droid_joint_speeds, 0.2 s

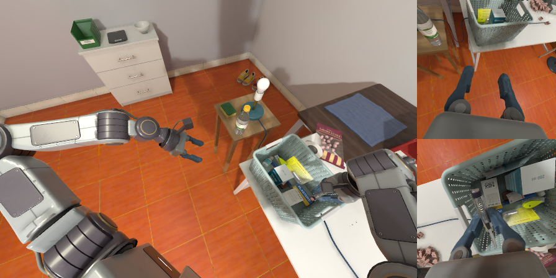R joints 120 6 26 49 68 -72 -21, 477 -228 205, -18 12 -98, 57 82 0, 4. L joints 169 65 17 132 22 -21 102, 362 176 260, 38 -67 -64, -87 -50 0, 44. Torso joints 382. Base. Camera 215 37 689, 42 28 -87, 55 -83 0

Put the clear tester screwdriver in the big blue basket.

[-0.42, -0.01, 0.13, -0.23, -0.20, 0.17, 0.17, 1.00, -0.01, 0.00, 0.01, 0.00, -0.01, 0.01, 0.01, 0.39, 0.000, 0.000, 0.000, 0.00]
